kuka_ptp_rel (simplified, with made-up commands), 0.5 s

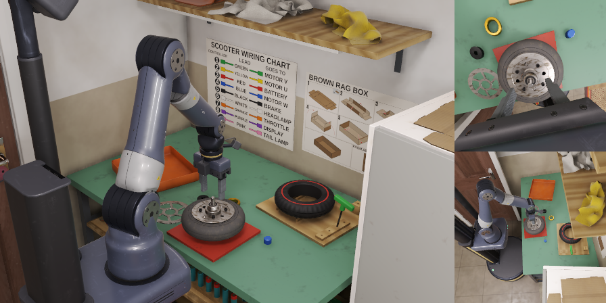R joints -16 30 105 0 45 13, 420 104 156, 1 0 -100, 5 -100 0, 63. Torso joints 552. Base. Camera -595 -1011 1060, 62 64 -45, 72 -70 -1

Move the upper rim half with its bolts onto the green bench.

PTP_REL {A1 -0.07, A2 6.49, A3 1.09, A4 -0.02, A5 -7.59, A6 0.09}
